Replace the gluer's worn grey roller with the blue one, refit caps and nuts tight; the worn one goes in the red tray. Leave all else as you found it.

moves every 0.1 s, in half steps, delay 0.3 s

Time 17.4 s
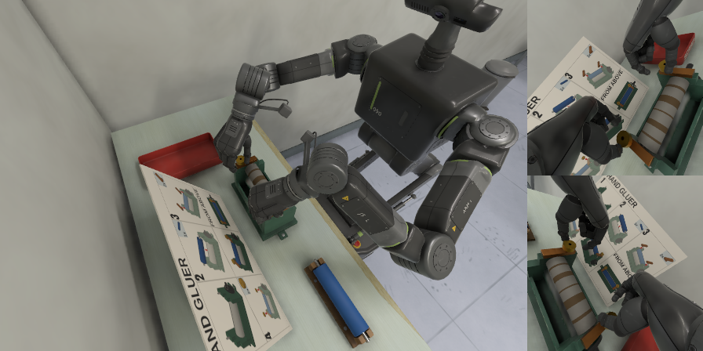C555 R485634355501600500447501415018t530522624i515567625m506543574r490540566l479539560e505625444 L506635320500600500600500502022t505482624i516433625m506456575r490460566l479461560e589629294

R552496475t498502499 L514498446t498500500
R560496465 L509498434
R550498451t502499500 L492498436t498501500
R511498434i502488499e504496438 L456498462i499508499
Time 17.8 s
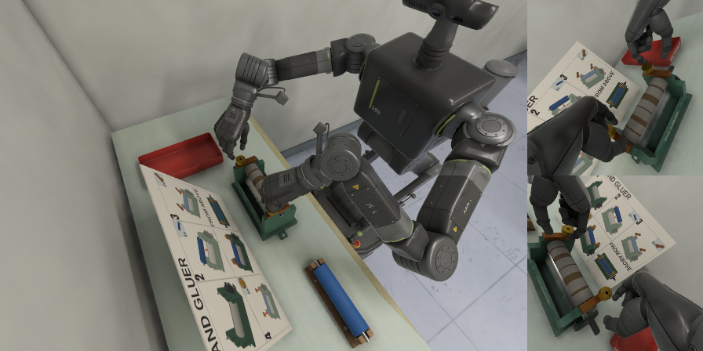C555 R486635367500600499446500416017t514524624i515569625m506543574r490540566l479539560e505627454 L513635325500600500600500501016t518474624i515431625m506456575r490460566l479461560e593631292

R469496448i502492499 L440496503
R453500489i500498500 L461498535i500501500
R449500525 L488498555i500499500
R446496537i499501500 L497496566
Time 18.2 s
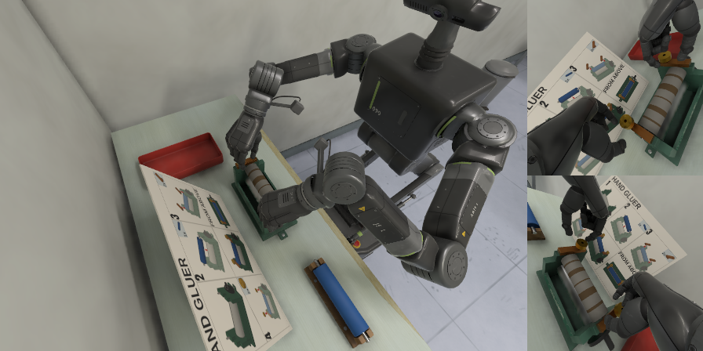C555 R493635356500600500446500416018t515524624i515570625m506543574r490540566l479539560e505626445 L510635314500600500600500501017t515476624i515430625m506457575r490460566l479461560e595630291

R458498551 L515496564t508499501
R489498577t486503500 L550498546t513493501e519510487
R516500573t481506500 L560500509t510490500
R539500521t489506499 L539500473t501497499
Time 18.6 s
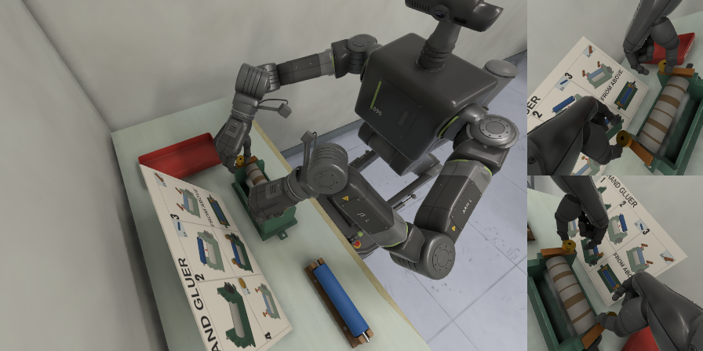C555 R485635355501600500447501415020t530521624i515569625m506543574r490540566l479539560e505625444 L506635320500600500600500502023t504482624i515431625m506457575r490460566l479461560e589629295

R552496477t497502500 L515498448
R560496465t501500500 L509498434t497501500
R551496454i501496500e504504457 L494498437
R514498437i503488499e504498442 L459498463i499509499
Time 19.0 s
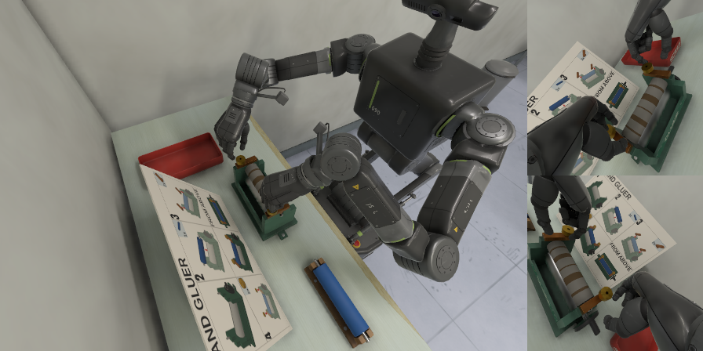C555 R486635367500600499446500416017t514524624i515569625m506543574r490540566l479539560e505627454 L513635325500600499600500501016t518474624i515430625m506457575r490460566l479461560e593631292

R471496453i502491499e502492454 L444496503i500504500
R453500489i500498500 L461500534i500501500
R451500522i499501500 L487498553
R446496530t498500500 L493496565
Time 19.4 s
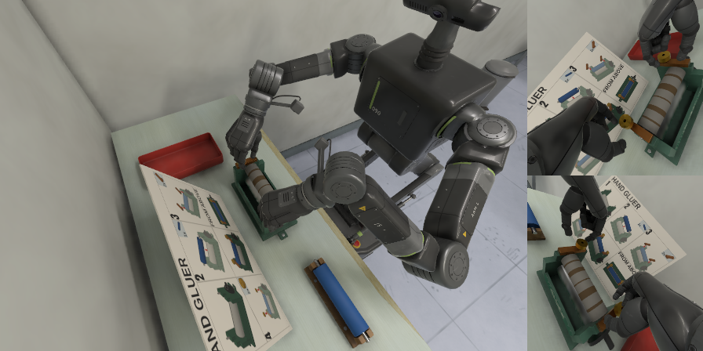C555 R493634357500600500446500416017t515525624i515570626m506543574r490540566l479539560e505627445 L511634314500600500600500501017t515475624i515430625m506457574r490460566l479461560e595629290

R456498544 L509496562t507498500
R488500568t490503500 L542498544t511493500
R515500564t485508499 L554500508t509490499
R540500520t492505499 L536498474t501498500
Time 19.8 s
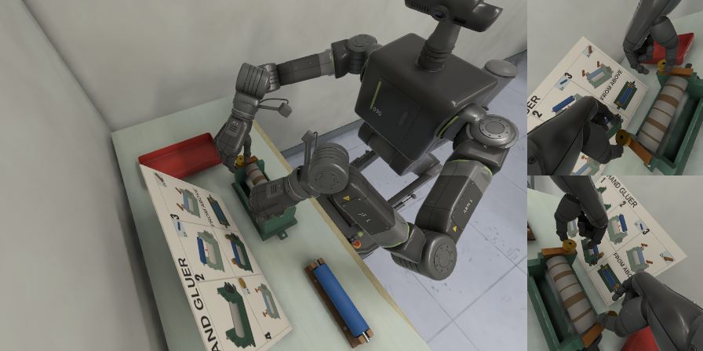C555 R485634356501600500447501415020t527521625i515569625m506543574r490540566l479539560e505625444 L506635321500600500600500502023t506482624i515431625m506457574r490460566l479461560e590629294

R552496482t497501500 L517496449
R562496472t500500501 L513498437
R549498459t501500500e502504461 L497500440t498501500
R513498443t501500500i502489499e504498444 L463498467i500508499
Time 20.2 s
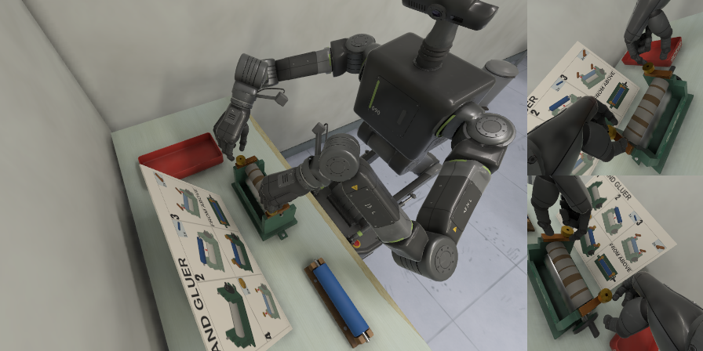C555 R485635366500600500446500416017t515524624i515569625m506543574r490540566l479539560e505626453 L512635325500600500600500501016t518474624i515431625m506457574r490460566l479461560e593631292

R472496451i502492500 L444496503i500503500
R456498487i500498500 L462498532
R451500520 L485500552
R446498530i499501500 L494496563
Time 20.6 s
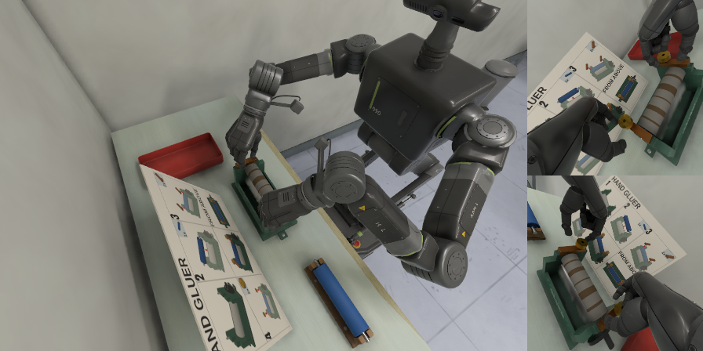C555 R493635357500600500447500416017t514525624i515571625m506543574r490540566l479539560e505627446 L510635315500600500600500501017t515476624i515430625m506457574r490460566l479461560e595630291

R456498544 L510496560t507497500
R486500569t488504499 L542498544t512492500
R513500563t485510499 L553500507t509490499
R541500518t493506499 L537498472t501498500
